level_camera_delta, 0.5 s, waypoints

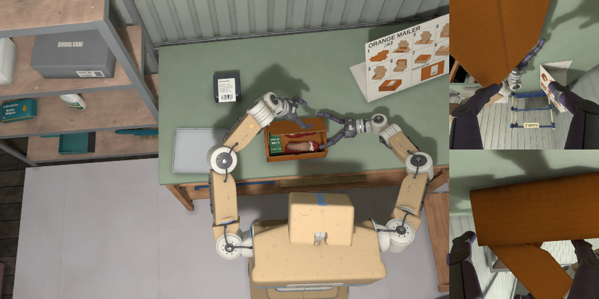R 250 1765 666, -97 24 1, -4 -15 -99, 126, tips 0 -81 142, 0 80 143. L 175 1572 662, 65 75 13, -19 0 98, 75, tips 0 46 146, 0 -46 147. Base. Camera 2620, -9 94 32, 100 9 0

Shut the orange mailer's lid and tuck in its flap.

R500500500500500500500t500505503i500491504 L500516490499501504499t500500500i500500500 B500500500
